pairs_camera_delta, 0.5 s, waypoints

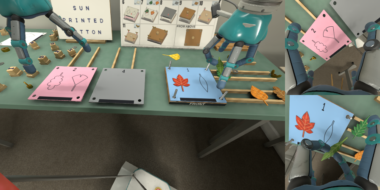R 212 -79 312, 0 65 76, 91 31 -27, 14, tips 0 -15 111, 88 0 115, 0 12 111, -88 0 116. L -218 -112 281, 0 64 77, 100 3 -2, 126, tips 0 84 116, 82 0 116, 0 -82 117, -82 0 117. Base. Head 25 50. Camera 1074, 0 -64 -77

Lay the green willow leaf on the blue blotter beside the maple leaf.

R: position x=-10 y=+23 z=+36 rotation rx=+0.2 ry=-14.3 rz=-16.8 grip=-3 thumb thumb_x=+0 thumb_y=+1 thumb_z=-1 index index_x=+0 index_y=+0 index_z=+0 middle middle_x=+0 middle_y=-2 middle_z=-1 ring ring_x=-4 ring_y=+0 ring_z=-4 | L: position x=+0 y=+0 z=+0 thumb thumb_x=+0 thumb_y=+2 thumb_z=-2 index index_x=+3 index_y=+0 index_z=-2 middle middle_x=+0 middle_y=-4 middle_z=-2 ring ring_x=-3 ring_y=+0 ring_z=-2 | base forward=+0 left=+0 turn_left=+0.0 | head pan=-0.1 tilt=+0.0
